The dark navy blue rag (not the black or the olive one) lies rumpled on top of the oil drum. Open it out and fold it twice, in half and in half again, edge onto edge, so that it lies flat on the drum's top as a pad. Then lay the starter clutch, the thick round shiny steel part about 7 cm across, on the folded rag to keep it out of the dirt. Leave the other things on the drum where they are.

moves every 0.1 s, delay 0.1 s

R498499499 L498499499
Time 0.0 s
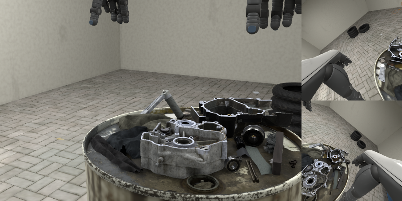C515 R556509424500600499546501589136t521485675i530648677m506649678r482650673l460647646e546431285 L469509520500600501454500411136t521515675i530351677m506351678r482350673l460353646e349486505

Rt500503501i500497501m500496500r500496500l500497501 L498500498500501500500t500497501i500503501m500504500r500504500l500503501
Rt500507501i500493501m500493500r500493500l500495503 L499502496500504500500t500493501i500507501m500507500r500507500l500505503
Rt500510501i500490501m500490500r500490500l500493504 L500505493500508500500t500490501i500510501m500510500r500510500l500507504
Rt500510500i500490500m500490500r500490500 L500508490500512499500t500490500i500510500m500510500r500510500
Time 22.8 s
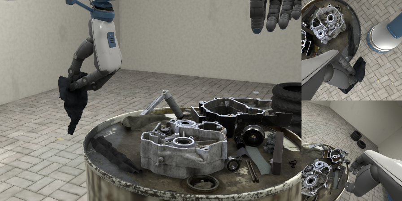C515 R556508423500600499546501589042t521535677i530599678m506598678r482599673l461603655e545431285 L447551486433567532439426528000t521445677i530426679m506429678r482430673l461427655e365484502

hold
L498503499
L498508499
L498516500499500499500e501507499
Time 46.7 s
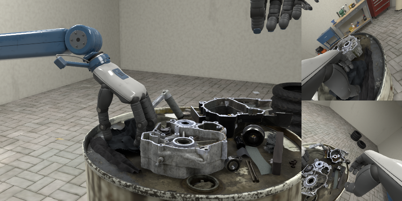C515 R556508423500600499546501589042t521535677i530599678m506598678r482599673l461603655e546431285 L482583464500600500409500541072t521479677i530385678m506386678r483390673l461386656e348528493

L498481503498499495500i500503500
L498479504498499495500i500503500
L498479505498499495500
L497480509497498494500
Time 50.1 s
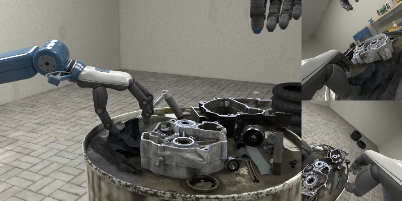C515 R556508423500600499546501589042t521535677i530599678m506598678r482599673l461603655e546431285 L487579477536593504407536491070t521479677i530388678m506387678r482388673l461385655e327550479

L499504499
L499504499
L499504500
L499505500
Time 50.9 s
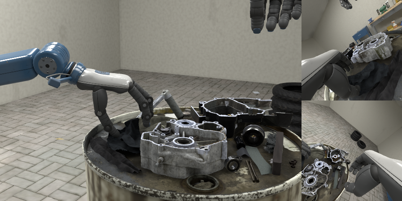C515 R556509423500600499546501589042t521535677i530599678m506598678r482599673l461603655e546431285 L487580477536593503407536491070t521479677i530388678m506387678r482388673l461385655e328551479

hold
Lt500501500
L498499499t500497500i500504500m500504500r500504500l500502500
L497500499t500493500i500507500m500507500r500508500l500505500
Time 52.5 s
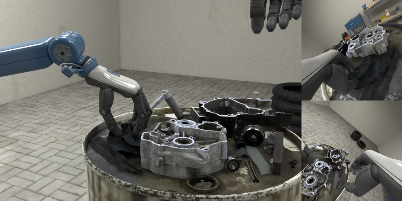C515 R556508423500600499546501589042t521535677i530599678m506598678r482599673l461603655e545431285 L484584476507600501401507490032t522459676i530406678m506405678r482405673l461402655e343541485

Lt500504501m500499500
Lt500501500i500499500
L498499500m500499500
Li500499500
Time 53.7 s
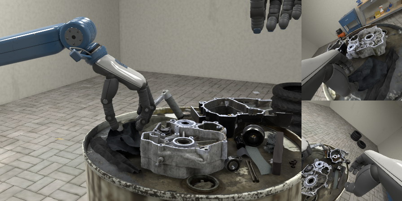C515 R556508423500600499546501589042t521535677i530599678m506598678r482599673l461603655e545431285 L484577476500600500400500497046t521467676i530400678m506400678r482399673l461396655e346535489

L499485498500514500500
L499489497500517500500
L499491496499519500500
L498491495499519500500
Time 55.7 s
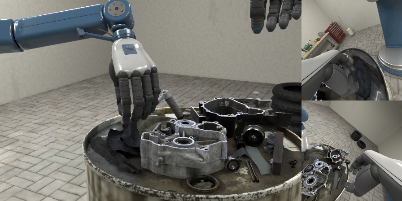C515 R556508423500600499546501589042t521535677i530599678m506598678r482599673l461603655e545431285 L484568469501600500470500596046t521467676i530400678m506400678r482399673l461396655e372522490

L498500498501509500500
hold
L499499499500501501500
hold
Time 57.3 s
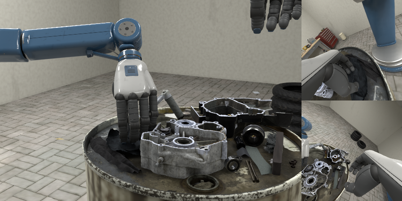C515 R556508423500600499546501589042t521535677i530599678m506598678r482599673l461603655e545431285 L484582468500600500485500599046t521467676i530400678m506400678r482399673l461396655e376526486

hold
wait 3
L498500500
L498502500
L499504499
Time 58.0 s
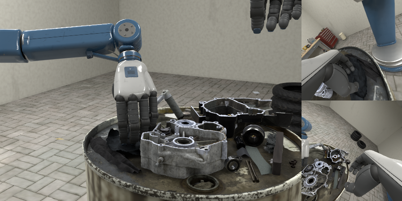C515 R556508423500600499546501589042t521535677i530599678m506598678r482599673l461603655e545431285 L484583468500600500485500599045t521467676i530400678m506400678r482399673l461396655e376526486

L499504499
L499504499
L498504500
L498505500
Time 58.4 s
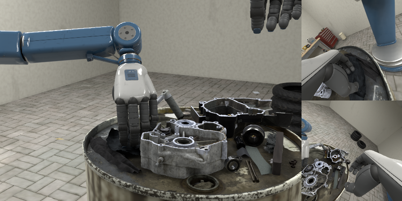C515 R556508423500600499546501589042t521535677i530599678m506598678r482599673l461603655e545431285 L484585468500600500485500599046t521467676i530400678m506400678r482399673l461396655e376527486

L499499500
hold
Lt500501501
L498499499
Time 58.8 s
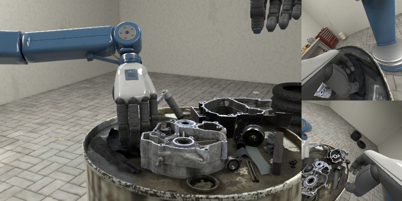C515 R556509423500600499546501589042t521535677i530599678m506598678r482599673l461603655e545431285 L484584468500600500485500599045t521467676i530400678m506400678r482399673l461396655e376527486

hold
hold
L498500500t500496500i500503500m500503500r500504499l500502500
L499501500t500494500i500505500m500505500r500506500l500504500
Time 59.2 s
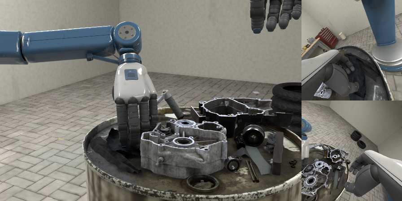C515 R556508423500600499546501589042t521535677i530599678m506598678r482599673l461603655e545431285 L484584468500600500485500599046t521467677i530400678m506400678r482399673l461396655e376527486

Lt500494500i500505500m500505500l500504500
L499502499t500493499i500505500m500505500r500505500l500505500
Lt500493499i500505500m500505500r500506500l500505500
Li500505500m500505500r500506500l500505500
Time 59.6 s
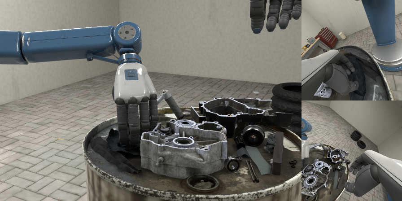C515 R556508423500600499546501589042t521535677i530599678m506598678r482599673l461603655e545431285 L484584468500600501485499599033t521462677i530407678m506407678r482407673l461403655e376527486

Lt501500500i500506500m500505500r500506500l500505500
L498501499i500506500m500505500r500506500l500506500
Li500506500m500505500r500506500l500506500
L498502500i500507500m500506500r500506500l500506500
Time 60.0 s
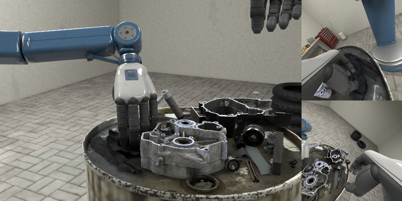C515 R556508423500600499546501589042t521535677i530599678m506598678r482599673l461603655e545431285 L484584468500600500485500599027t521461677i530413678m506413678r482414673l461409655e376527486

Li500507500m500506500r500506500l500506500
Li500507500m500506500r500506499l500506500
Li500508499m500506499r500506499l500506500
Li500508499m500506499r500506500l500506500
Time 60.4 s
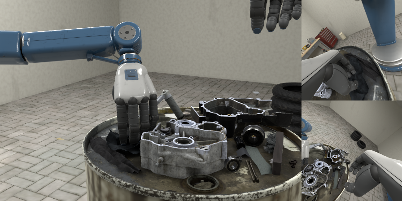C515 R556508423500600499546501589042t521535677i530599678m506598678r482599673l461603655e545431285 L484584468500600500485500599020t521461677i530421679m506420678r482422673l461417655e376527486

Li500507499m500506500l500506500
Li500506499m500505500r500505500l500506499
Lm500505500l500505499
Lt500495500i500501500m500501500r500503500
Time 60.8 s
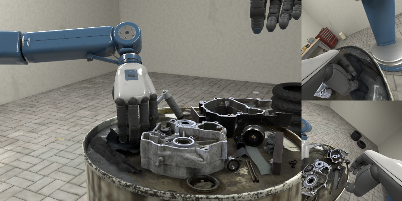C515 R556508423500600499546501589042t521535677i530599678m506598678r482599673l461603655e545431285 L484585468500600500485500599011t521461677i530429678m506427678r482429673l461425655e376527486

Lt501489498i499503499m500502499
Lt502483496i499507497m500503498
Lt502482496i499509497m500505498
hold
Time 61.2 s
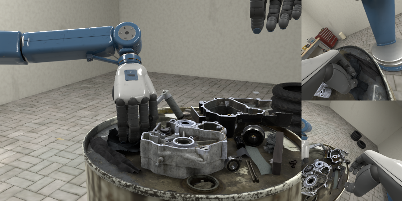C515 R556508423500600499546501589042t521535677i530599678m506598678r482599673l461603655e545431285 L484585468500600500485500599001t521452675i530430678m506429677r482430673l461427655e376527486

L499502499
Lt502487497i499509497m501504499
hold
hold
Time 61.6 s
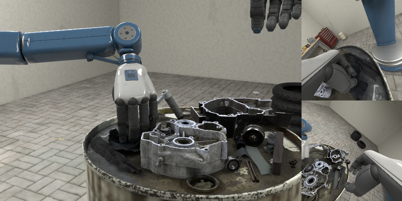C515 R556508423500600499546501589042t521535677i530599678m506598678r482599673l461603655e545431285 L484585468500600500485500599000t521452676i530431678m506432677r482430673l461427655e376527486

Lt502486496m500503499
hold
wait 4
L499496499501500500500
L499492498
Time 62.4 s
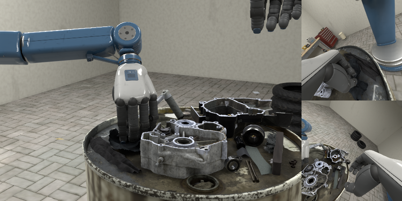C515 R556508423500600499546501589042t521535677i530599678m506598678r482599673l461603655e545431285 L484585468500600501485500599000t521452676i530431678m506432677r482430673l461427655e376527486

L499484498502499500500
L498477498504498501500
L498471499505497501500
L497473499506496502500
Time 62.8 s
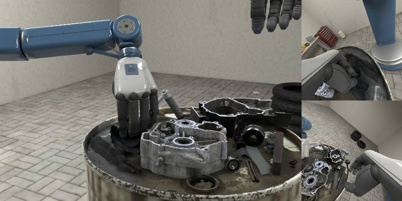C515 R556508423500600499546501589042t521535677i530599678m506598678r482599673l461603655e545431285 L484579468499600504483496598000t520452676i530431678m506433677r482430673l461427655e376524487

L494476502508493503500
L492479504510491504500
L490481506511489504500
L490483506512488504500
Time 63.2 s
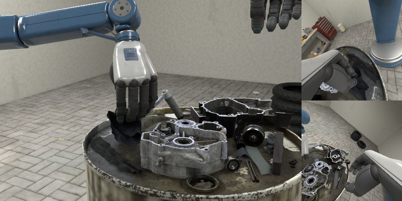C515 R556508423500600499546501589042t521535677i530599678m506598678r482599673l461603655e545431285 L482568470493598518473481594000t520452676i530431678m506433677r482430673l461427655e374516492

L489484506512487505500e499479508
L489484506512488505500
L489484507512488505500
L488487508512488506500
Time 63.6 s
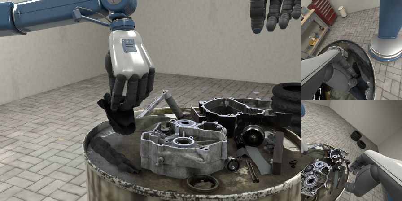C515 R556508423500600499546501589042t521535677i530599678m506598678r482599673l461603655e545431285 L478563473483594531460465585000t520452676i530431678m506433677r482430673l461427655e373510494

L485490510511487507500
L482494512509487508500
L479498514508487509500
L478500515508486509500
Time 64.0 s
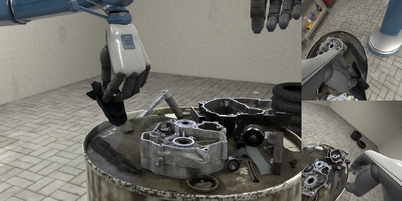C515 R556508423500600499546501589042t521535677i530599678m506598678r482599673l461603655e545431285 L470558478465585541449447567000t519452676i529431677m506433677r482430673l461427655e373503496

L478500515509486509500
L478500515509487509500e501481504
L477501514508487509500e502475505
L478500516508486509500e504479503
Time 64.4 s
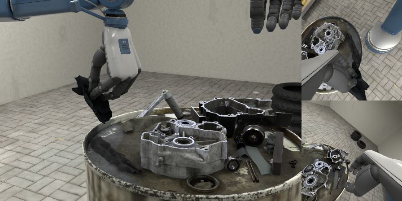C515 R556508423500600499546501589042t521535677i530599678m506598678r482599673l461603655e545431285 L461559484449575542445434551000t519451676i529431677m506433677r482430673l461427655e372499498

L478501516508486509500e504481502
L478502515508487509500e505481501
L481505513506489508500e505487500
L485507510505492506500
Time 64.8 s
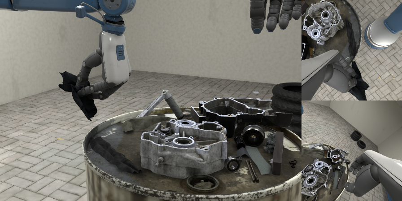C515 R556508423500600499546501589042t521535677i530599678m506598678r482599673l461603655e545431285 L451559491431562537446422532000t519451676i529432677m506433677r482430673l461427655e372490499

L490509505503495503500
L494507502502498501500
hold
L499501499500500500500
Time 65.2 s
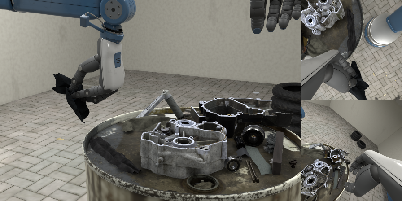C515 R556508423500600499546501589042t521535677i530599678m506598678r482599673l461603655e545431285 L447562494425556534449417523000t519451676i529432677m506433677r482430673l461427655e372489499

L499499499
hold
hold
hold
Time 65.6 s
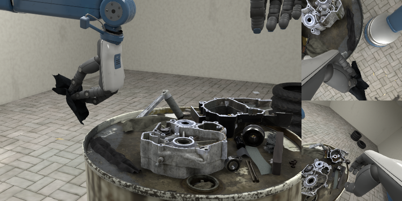C515 R556508423500600499546501589042t521535677i530599678m506598678r482599673l461603655e545431285 L447562494424556534449417523000t519451676i529432677m506433677r482430673l461427655e372490499

hold
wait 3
L499502499500500501500
L500507499501500502500
L500514499502500504500
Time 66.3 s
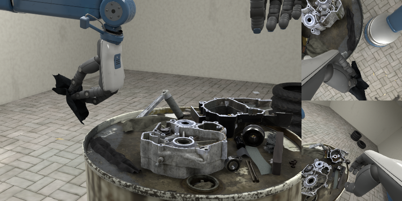C515 R556508423500600499546501589042t521535677i530599678m506598678r482599673l461603655e545431285 L447563494424555534450417523000t519451676i529432677m506433677r482430673l461427655e373490499

L501518498503500505500
L503519497502500505500
L505516496502501503500
L507511495
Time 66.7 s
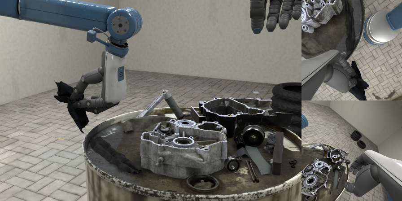C515 R556508423500600499546501589042t521535677i530599678m506598678r482599673l461603655e545431285 L448570493421550535455413521000t519451676i529432677m506433677r482430673l461427655e378493497

L509506494
L511502493500500499500
L512500492499500498500
L512500493498500496500
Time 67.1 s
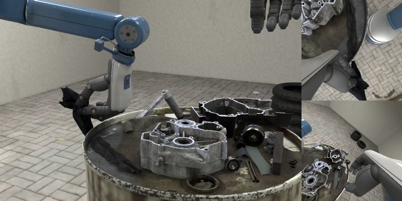C515 R556508423500600499546501589042t521535677i530599678m506598678r482599673l461603655e545431285 L452573491420548536456412520000t519451676i529432677m506433677r482430673l461427655e383496494

L512501493498500494500e504500498
L512501493497500491500
L511500494496500490500
L510501495495500489500
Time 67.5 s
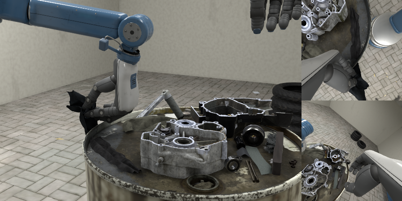C515 R556509423500600499546501589042t521535677i530599678m506598678r482599673l461603655e545431285 L458574488424555534449417523000t519451676i529432677m506433677r482430673l461427655e384496493

L510502495495500489500
L511502494495500490500
L512502494496500491500
L512501494496500491500
